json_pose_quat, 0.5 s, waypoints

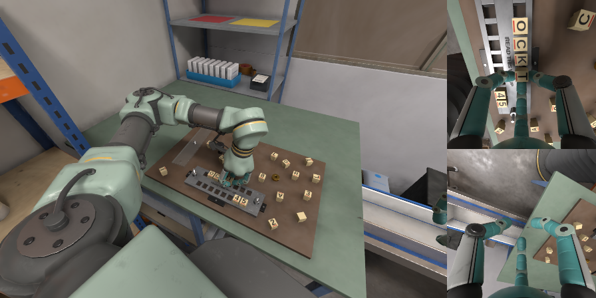R 474 -214 1083, 0 0 -100, -5 100 0, 38, tips 0 -27 147, 23 14 147, -23 14 147. L 390 246 957, -3 13 -99, 79 61 6, 14, tips 0 21 147, 16 -10 147, -5 -3 145. Base. Head 38 43. Camera 91 51 1437, 57 45 -69, 62 -79 0
{"right": {"position": [0.474, -0.214, 1.083], "rotation": [0.000, -0.027, 1.000, 0.000], "gripper": 0.038, "thumb": [0.000, -0.027, 0.147], "index": [0.023, 0.014, 0.147], "middle": [-0.023, 0.014, 0.147]}, "left": {"position": [0.390, 0.246, 0.957], "rotation": [0.042, -0.438, -0.897, -0.052], "gripper": 0.014, "thumb": [0.000, 0.021, 0.147], "index": [0.016, -0.010, 0.147], "middle": [-0.005, -0.003, 0.145]}, "base": [0.000, 0.000, 0.000], "head": [0.665, 0.753]}

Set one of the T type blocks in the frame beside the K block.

{"right": {"position": [0.474, -0.213, 1.083]}, "left": {"position": [0.390, 0.246, 0.948], "rotation": [0.041, -0.439, -0.896, -0.051], "gripper": 0.000, "thumb": [0.000, 0.018, 0.145], "index": [0.013, -0.007, 0.145], "middle": [-0.004, -0.002, 0.144]}}
